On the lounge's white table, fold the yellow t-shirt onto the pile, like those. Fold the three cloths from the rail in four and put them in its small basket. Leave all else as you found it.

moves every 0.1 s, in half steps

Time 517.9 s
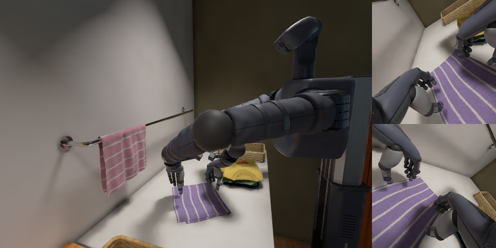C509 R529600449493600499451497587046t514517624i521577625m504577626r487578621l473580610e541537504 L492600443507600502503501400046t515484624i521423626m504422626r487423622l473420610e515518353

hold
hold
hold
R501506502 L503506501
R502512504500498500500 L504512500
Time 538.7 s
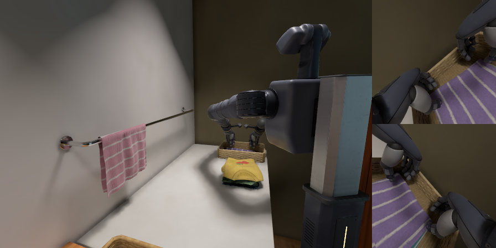C509 R622600591495600502502498600030t515524624i521570626m504570626r487570621l473572610e690516536 L587600605505600498452501412032t514476624i521430625m504430625r487429622l472427609e542527517

R500434491504506498500t500496500i500504500m500504500r500504500l500505500e508456499 L495434494504496500500t501504500i500496500m500496500r500496500l500496500e463440497
R499436487503508497500l500503500 L491436489504494500500t501504500
R500442485503508497500t500496500i500504500m500504500r500504500l500504500 L489442485504494500500t500504500i500496500m500496500r500496500l500496500
R500450485503506497500 L490450487504496498500i500497500m500497500
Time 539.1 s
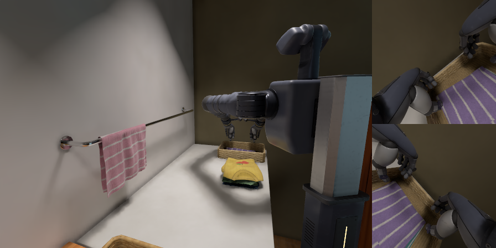C509 R622587589497600505507495600039t515520624i521574626m504574626r487575621l473577610e692507536 L585587603505600502455505411041t515481624i521425625m504425625r487425622l472423609e534515516

R501462487t500497500i500503500m500503500r500503500l500502500 L494462492502498499500t500502500
R500474491502502499500 L496474495502498499500
R500488496 L498488496t500501500
hold
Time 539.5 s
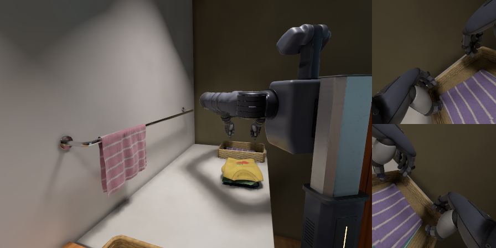C509 R622582587498600506508494599043t514518624i521576626m504576626r487577621l473578610e693504536 L584582602506600504457506410043t515482624i521424625m504424625r487424622l472422609e530510514

hold
L500500500
R500498500 L499496498
R496486495e496486500 L492486493501498502500
R491470489499498498500 L484472485501496502500
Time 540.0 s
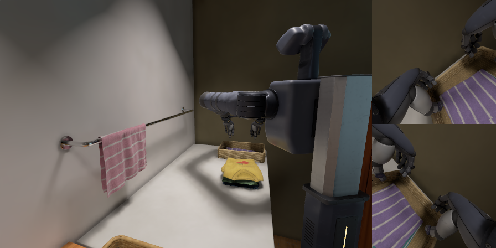C509 R622581587498600506508494599043t514518624i521576626m504576626r487577621l473578610e692503536 L584581601505600504457506410044t515482624i521424625m504424625r487424622l472422609e529509514

R484454479 L475454474500492500500e469448481
R480442472502498499500 L465442466500490500500
R478436471502496499500 L463434462503490501500
R479434472e497458493 L465434461501492502500
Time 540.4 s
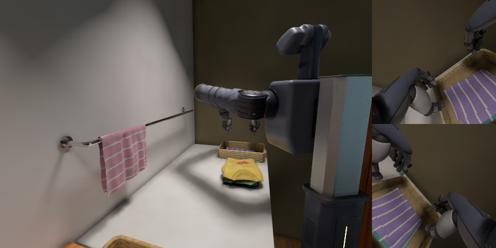C509 R618570582499600507506493600043t514518624i521576626m504576626r487577621l473578610e692497535 L577570595504600505463507407044t515482624i521424625m504424625r487424622l472422609e521497508

R479434472499496498500e494456492 L466436463500492500500
R477436473e494460492 L466436463500492500500
R477436473501496497500e490464492 L467436462501492502500
R477436473502496499500e490464492 L467434462501492502500
